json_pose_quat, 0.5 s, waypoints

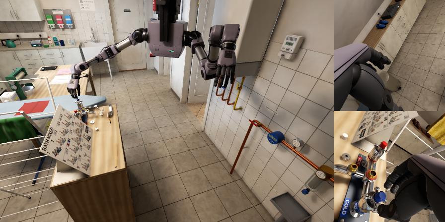R 446 -645 174, 4 -5 -100, 96 26 2, 32, tips 15 23 125, 23 70 126, 5 70 125, -11 40 66, -27 38 60. L 593 425 530, 0 0 -100, -100 0 0, 96, tips 15 12 123, 26 -105 124, 5 -106 125, -16 -106 122, -40 -102 103. Base. Camera 1357 371 831, -80 -21 -57, -27 96 3
{"right": {"position": [0.446, -0.645, 0.174], "rotation": [0.032, 0.608, 0.793, -0.009], "gripper": 0.032, "thumb": [0.015, 0.023, 0.125], "index": [0.023, 0.070, 0.126], "middle": [0.005, 0.070, 0.125], "ring": [-0.011, 0.040, 0.066], "little": [-0.027, 0.038, 0.060]}, "left": {"position": [0.593, 0.425, 0.530], "rotation": [0.000, 0.707, -0.707, 0.000], "gripper": 0.096, "thumb": [0.015, 0.012, 0.123], "index": [0.026, -0.105, 0.124], "middle": [0.005, -0.106, 0.125], "ring": [-0.016, -0.106, 0.122], "little": [-0.040, -0.102, 0.103]}, "base": [0.000, 0.000, 0.000]}

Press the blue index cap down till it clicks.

{"right": {"position": [0.432, -0.654, 0.164], "rotation": [0.032, 0.607, 0.794, -0.009], "ring": [-0.012, 0.040, 0.066], "little": [-0.027, 0.038, 0.059]}}
